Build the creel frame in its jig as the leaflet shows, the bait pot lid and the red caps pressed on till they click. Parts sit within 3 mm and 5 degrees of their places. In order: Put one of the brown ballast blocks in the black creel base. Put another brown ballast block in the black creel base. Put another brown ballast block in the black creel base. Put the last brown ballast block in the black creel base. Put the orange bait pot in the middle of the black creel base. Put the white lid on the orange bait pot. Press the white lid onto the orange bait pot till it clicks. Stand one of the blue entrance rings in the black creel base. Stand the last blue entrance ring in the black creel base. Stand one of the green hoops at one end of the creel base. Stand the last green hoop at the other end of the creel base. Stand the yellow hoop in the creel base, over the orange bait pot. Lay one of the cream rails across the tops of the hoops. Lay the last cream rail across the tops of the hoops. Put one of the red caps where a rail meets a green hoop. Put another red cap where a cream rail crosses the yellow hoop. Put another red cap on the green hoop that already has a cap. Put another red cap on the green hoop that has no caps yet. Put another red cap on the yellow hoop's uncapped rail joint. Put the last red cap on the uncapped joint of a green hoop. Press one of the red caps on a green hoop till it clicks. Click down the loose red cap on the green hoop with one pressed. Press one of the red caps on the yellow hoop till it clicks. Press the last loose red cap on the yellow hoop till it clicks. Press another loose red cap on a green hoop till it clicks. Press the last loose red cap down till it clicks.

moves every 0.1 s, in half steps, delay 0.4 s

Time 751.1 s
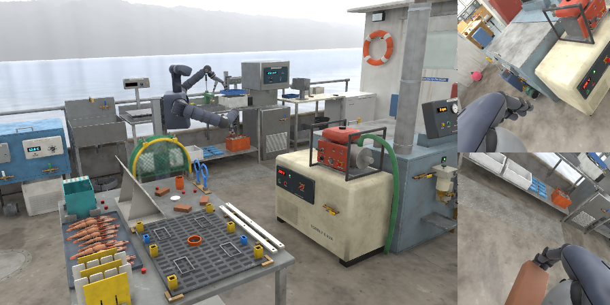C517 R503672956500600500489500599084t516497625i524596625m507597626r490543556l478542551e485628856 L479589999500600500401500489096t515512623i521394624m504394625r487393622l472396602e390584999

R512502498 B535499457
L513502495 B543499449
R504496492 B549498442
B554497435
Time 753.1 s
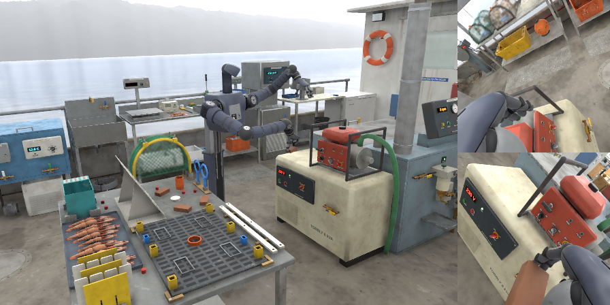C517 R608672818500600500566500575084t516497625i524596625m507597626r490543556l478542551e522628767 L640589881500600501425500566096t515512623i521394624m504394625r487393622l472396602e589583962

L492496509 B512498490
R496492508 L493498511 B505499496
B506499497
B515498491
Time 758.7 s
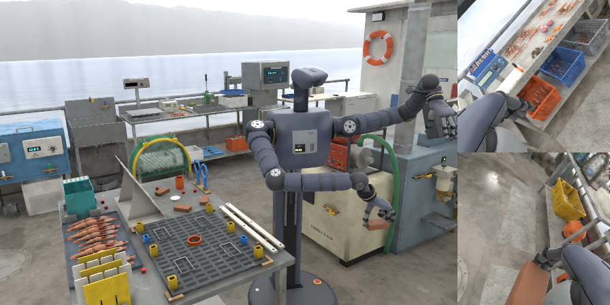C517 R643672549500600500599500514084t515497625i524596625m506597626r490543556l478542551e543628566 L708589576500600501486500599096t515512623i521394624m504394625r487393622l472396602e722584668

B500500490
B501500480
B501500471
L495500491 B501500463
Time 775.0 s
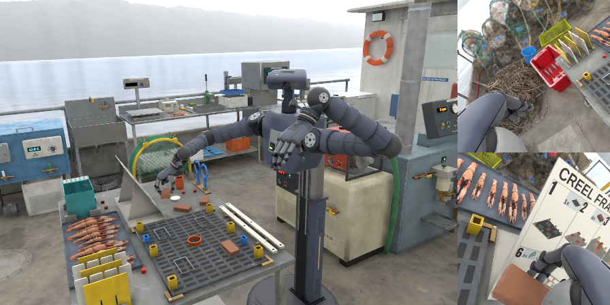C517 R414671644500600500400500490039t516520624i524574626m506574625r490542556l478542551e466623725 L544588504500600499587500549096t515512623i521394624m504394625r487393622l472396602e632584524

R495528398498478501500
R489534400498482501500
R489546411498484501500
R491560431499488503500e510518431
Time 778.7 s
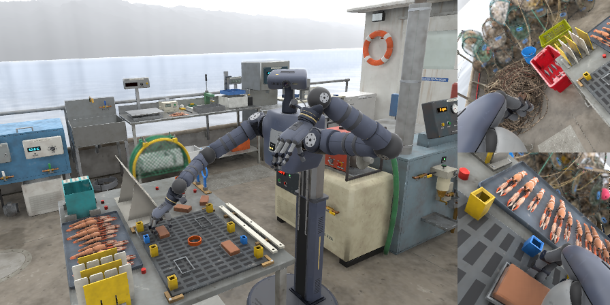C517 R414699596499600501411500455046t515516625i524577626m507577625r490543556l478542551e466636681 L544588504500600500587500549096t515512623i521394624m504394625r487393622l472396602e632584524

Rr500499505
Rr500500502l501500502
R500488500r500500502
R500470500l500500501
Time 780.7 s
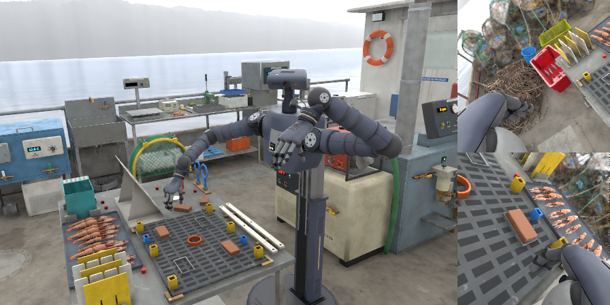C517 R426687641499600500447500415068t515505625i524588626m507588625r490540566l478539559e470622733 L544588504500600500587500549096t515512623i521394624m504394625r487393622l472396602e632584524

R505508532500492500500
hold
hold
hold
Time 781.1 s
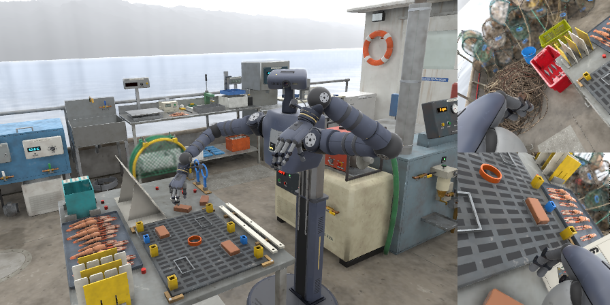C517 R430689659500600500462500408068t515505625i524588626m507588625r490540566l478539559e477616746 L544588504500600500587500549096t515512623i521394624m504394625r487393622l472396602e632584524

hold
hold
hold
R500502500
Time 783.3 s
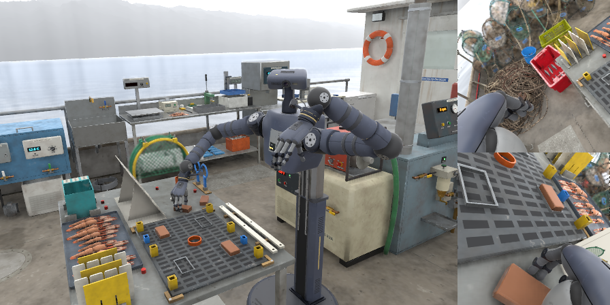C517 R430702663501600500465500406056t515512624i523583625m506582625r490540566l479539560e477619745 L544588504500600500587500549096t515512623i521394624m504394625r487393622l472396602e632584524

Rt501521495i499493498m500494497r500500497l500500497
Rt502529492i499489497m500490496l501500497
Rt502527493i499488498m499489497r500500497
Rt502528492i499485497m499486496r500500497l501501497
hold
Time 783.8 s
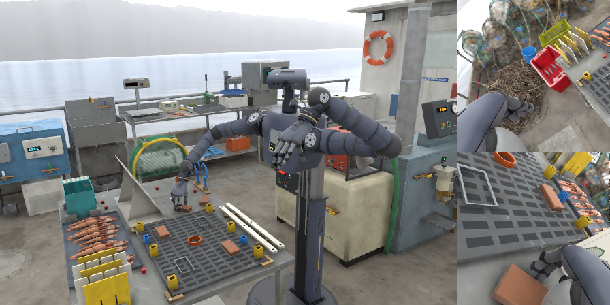C517 R430702663501600500465500406041t515518625i524574626m506574626r490540566l479539560e477619745 L544588504500600500587500549096t515512623i521394624m504394625r487393622l472396602e632584524

Rr500500497l500500498
R500494500r500500497l500500498
R500474500
R497450499498502501500r500501498l500501498
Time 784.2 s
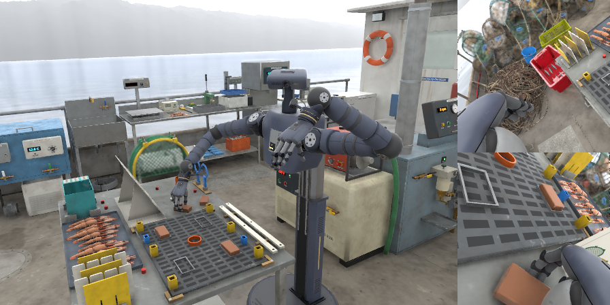C517 R430702663501600500465500406039t515520624i524575625m506575625r490540562l479539556e477619745 L544588504500600499587500549096t515512623i521394624m504394625r487393622l472396602e632584524

R488430496499514503500
R484424497501524502500
R479434494500532500500t503529492r500501499l500501499
R475450496500538500500
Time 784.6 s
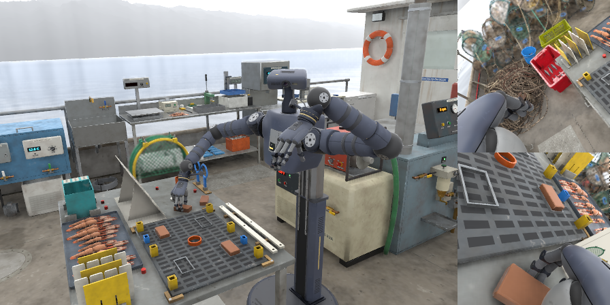C517 R430701664501600500465501406039t515520624i524574625m506575625r490540559l479540553e477619745 L544588504500600499587500549096t515512623i521394624m504394625r487393622l472396602e632584524

R475460494500540500500
R475460494500538500500i498485497r499501499
R477458493500538500500
R477458493500538500500
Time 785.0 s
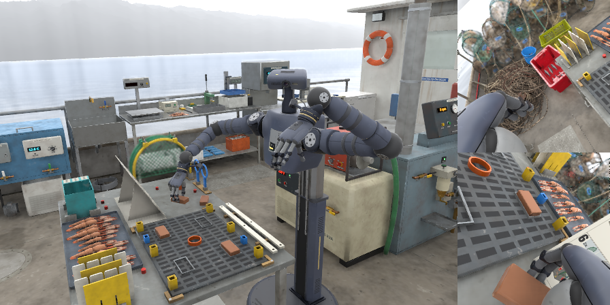C517 R427687663500600500451500413039t515520624i524574625m506575625r490541558l478541552e478614748 L544588504500600499587500549096t515512623i521394624m504394625r487393622l472396602e632583524

R477460493500538500500
R479464494500534500500
R484470495498526501500
R489478498500518500500
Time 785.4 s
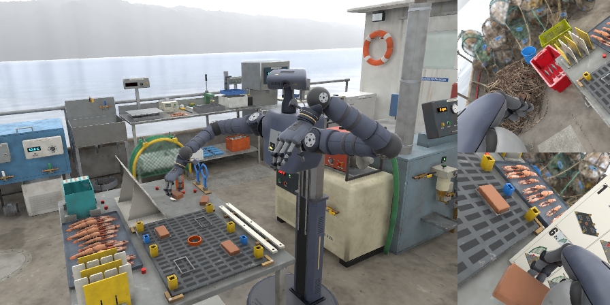C517 R421680662500600500428500431039t515520624i524575625m506575625r490542556l478542551e477613747 L544588504500600499587500549096t515512623i521394624m504394625r487393622l472396602e632584524

hold
R500492500501502502500
hold
hold
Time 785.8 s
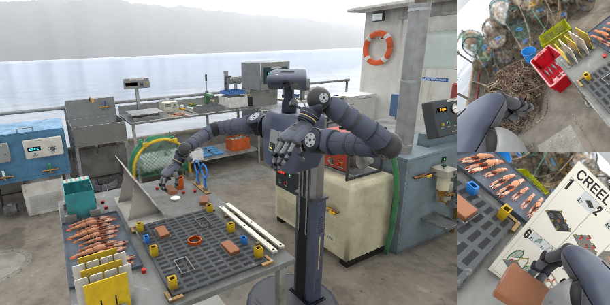C517 R416673660500600499413500451039t515520624i523575625m506575625r490542556l478542551e475614744 L544588504500600499587500549096t515512623i521394624m504394625r487393622l472396602e632584524

hold
hold
hold
R504494501
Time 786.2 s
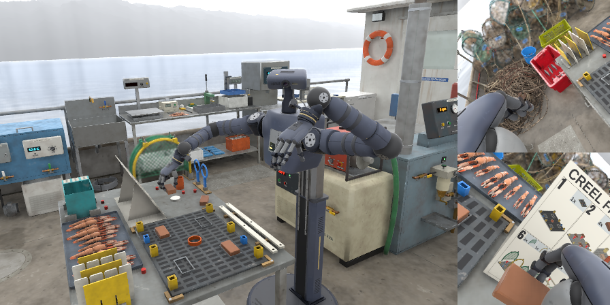C517 R415672660500600500411500454039t515520624i523575625m506575625r490542556l478542551e474614743 L544588504500600499587500549096t515512623i521394624m504394625r487393622l472396602e632584524

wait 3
B500500503
B500500510
B500500522
R503494497 L506500498 B500500535
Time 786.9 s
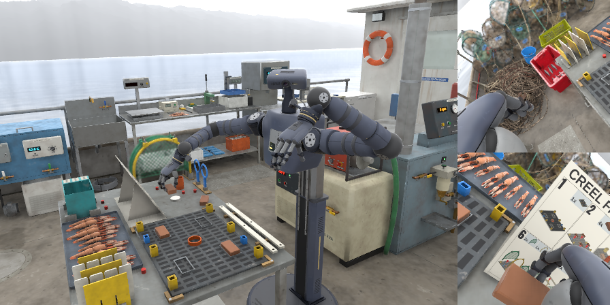C517 R416672660500600500411500454039t515520624i523575625m506575625r490542556l478542551e474614744 L544588504500600499587500549096t515512623i521394624m504394625r487393622l472396602e632584524

R502494495 B500500546
B500500554
R503494497 L506500498 B500500562
B500500568
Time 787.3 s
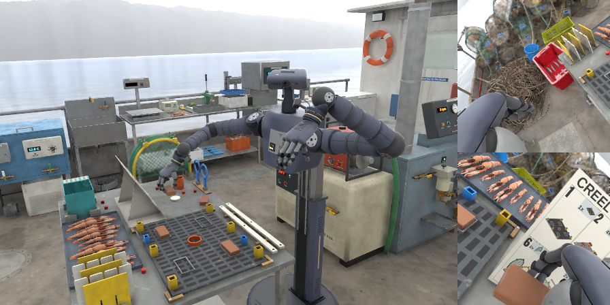C517 R415672654500600500413500450039t515520624i523575625m506575625r490542556l478542551e472614740 L550588503501600499585500553096t515512623i521394624m504394625r487393622l472396602e636584525

B500500573
R502494499 B500500576
L504500501 B500500578
B500500577
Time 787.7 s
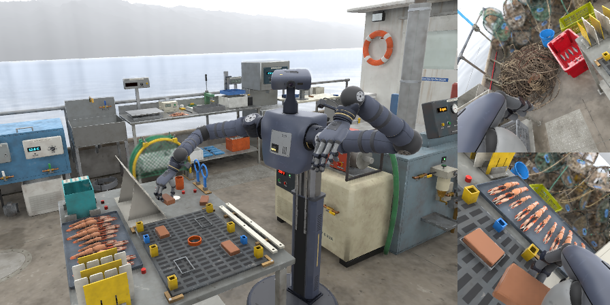C517 R418672624500600500423500436039t515520624i523575625m506575625r490542556l478542551e459614722 L577588500501600500575500567096t515512623i521394624m504394625r487393622l472396602e655584536

B500500575
B500500571
B500500565
B500500558
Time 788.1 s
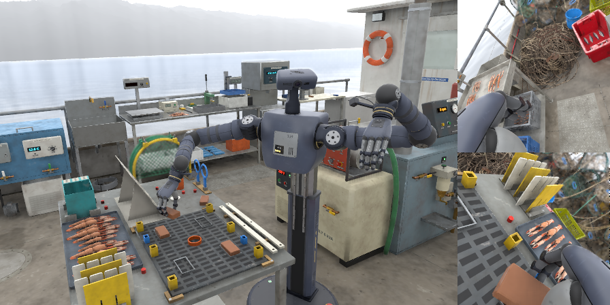C517 R429672587500600500440500420039t515520624i523575625m506575625r490542556l478542551e446615692 L612588503500600500557500582096t515512623i521394624m504394625r487393622l472396602e680584556

B500500549
R499494504 L499498503 B500500539
B500500528
B500500516
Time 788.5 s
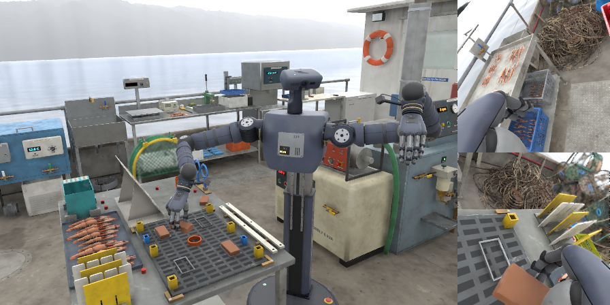C517 R446672557500600500458500409039t515520624i523575625m506575625r490542556l478542551e441615662 L643588513500600500539500592096t515512623i521394624m504394625r487393622l472396602e699584579

R497496503 L496500501
Rt501528492m500486496r500501499
hold
R503494501
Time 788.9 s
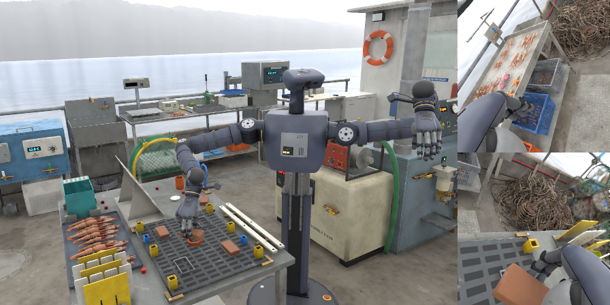C517 R457672544500600500468500405039t515520624i523575625m506575625r490542556l478542551e441614645 L658588521500600500529500596096t515512623i521394624m504394625r487393622l472396602e707584595

hold
hold
hold
hold
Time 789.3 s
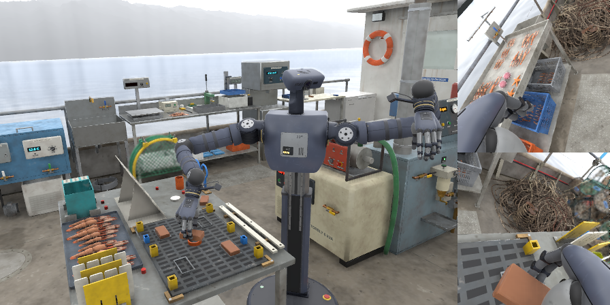C517 R456672543500600500468500405039t515520624i524574625m506575625r490543556l478542551e441614644 L657588521501600500528500596096t515512623i521394624m504394625r487393622l472396602e707584596

R497500497500510500500
R494504494500520500500
R490508489500528500500
R487510486500534500500
R485514486500536500500
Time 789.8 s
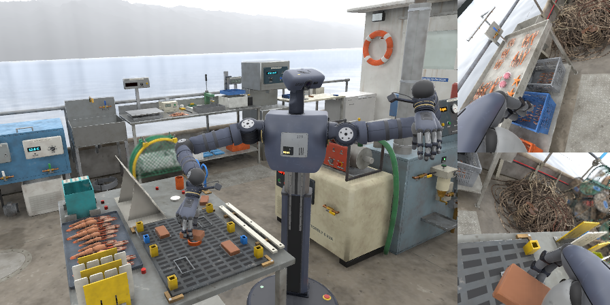C517 R457672543500600500468500405039t515520624i524574625m506575625r490543556l478542551e441614644 L657588521501600500528500596096t515512623i521394624m504394625r487393622l472396602e707584596

R485514486500538500500
R484512484500538500500t503528492
R486512484498538501500
R485514486499538503500
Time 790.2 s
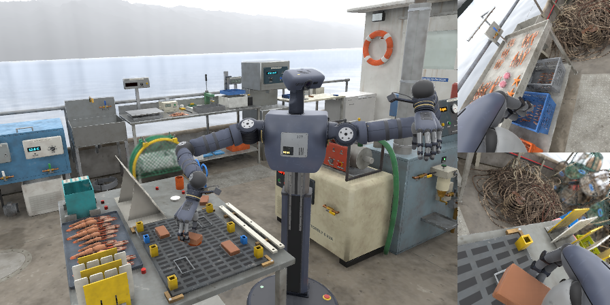C517 R454675541501600500450500413039t514520624i524574625m506575625r490543556l478542551e442617640 L657588521501600500528500596096t515512623i521394624m504394625r487393622l472396602e707584596

R487516486501536502500
R487532487500532500500
R490548491500526500500e519522470
R494552496500516500500e514520480
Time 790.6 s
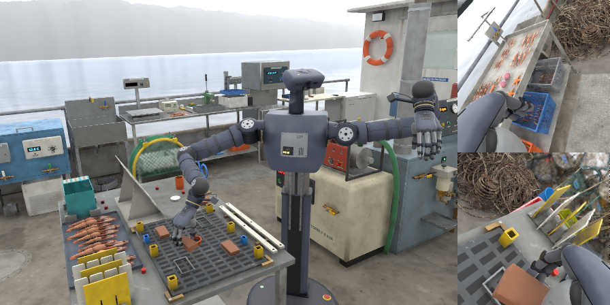C517 R451679538501600499427500431039t515520624i524574625m506575625r490543556l478542551e445622633 L657588521501600500528500596096t515512623i521394624m504394625r487393622l472396602e707584596

R499538498e509516490
R501520502e504508499
hold
R501494502
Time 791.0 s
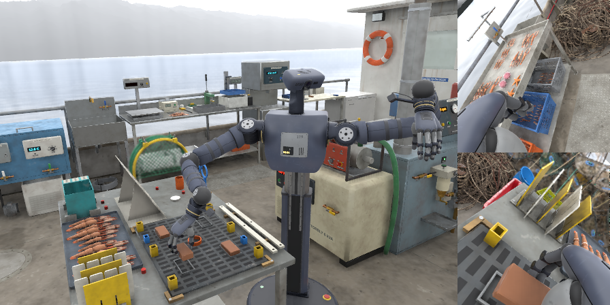C517 R448687535501600500413501451039t515520624i524574625m506575625r490543556l478542551e449627626 L657588521501600500528500596096t515512623i521394624m504394625r487393622l472396602e707584596

hold
hold
hold
hold
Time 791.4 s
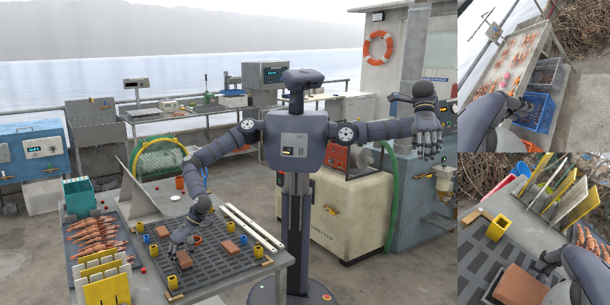C517 R447694534501600499412500453039t515520624i524574625m506575625r490543556l478542551e451629624 L657588521501600500528500596096t515512623i521394624m504394625r487393622l472396602e707584596

R501492502
hold
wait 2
R502508499501500502500
R501522497503502501500
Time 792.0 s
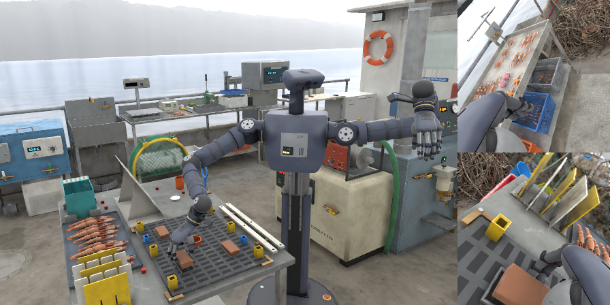C517 R447694534501600499412500453039t515520624i524574625m506575625r490543556l478542551e450629625 L657588521501600500528500596096t515512623i521394624m504394625r487393622l472396602e707584596

R502526499
R502518499
R503510501t504529492
hold
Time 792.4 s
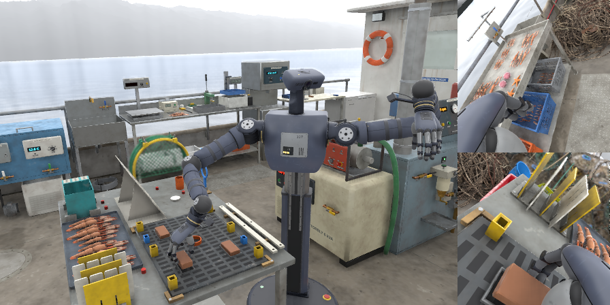C517 R447695534500600500412500453039t515520624i524574625m506575625r490543556l478542551e451630624 L657588521501600500528500596096t515512623i521394624m504394625r487393622l472396602e707584596

hold
R500502500t502522495i499489498m500490497
Rt501508499i500496499m500497499
Rt500499500i500501500m500501500
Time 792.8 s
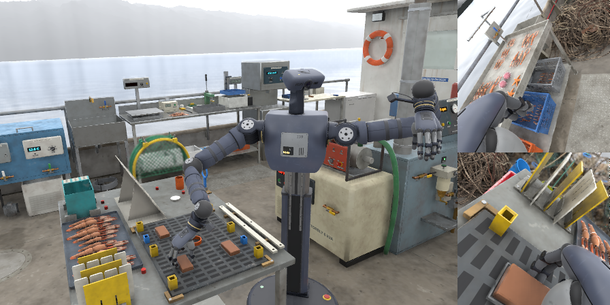C517 R448699534500600500411500454039t515520624i523574625m506574625r490543556l478542551e452632623 L658588521501600500528500596096t515512623i521394624m504394625r487393622l472396602e707584596

Rt500498500i500502500m500502500
Rt500497499i500503500m500504500
Rt500497500i500504500m500505501
Rt500491500i500508500m500511501r500498504l501498502
Rt500493500i500506500m500507500r500499504l501497503
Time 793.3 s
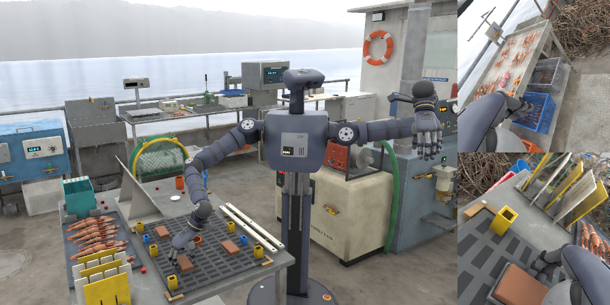C517 R448699534500600500411500454042t515518625i524575625m506574625r490543556l478542551e453632623 L658588521501600500528500596096t515512623i521394624m504394625r487393622l472396602e707584596

Rt500496500m500503500r500498507l500498505
hold
Rr500500504l500500503
Rr500500502
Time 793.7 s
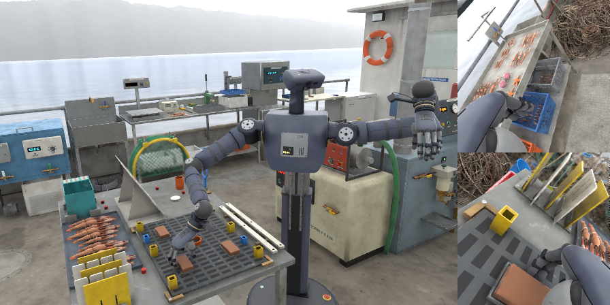C517 R448699534500600500411500454056t515511625i524581625m506583626r490541558l479540552e452632623 L658588521501600500528500596096t515512623i521394624m504394625r487393622l472396602e707584596

R501496502r500500502l501500502
R501480502r500500502
R500462500l501500502
R499452498l500500501
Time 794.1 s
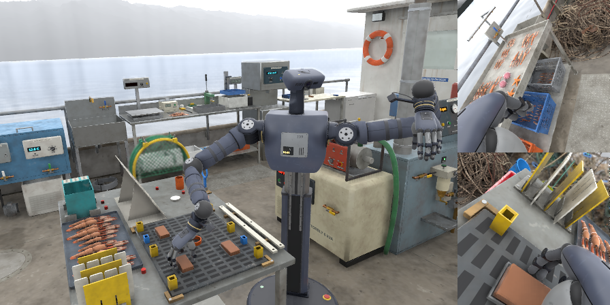C517 R448700534500600500411500454059t515509625i524583625m506584625r490540564l478539557e453632623 L658588521501600500528500596096t515512623i521394624m504394625r487393622l472396602e707584596

R500448500
R500454500
R500466500e492482501
R500482500
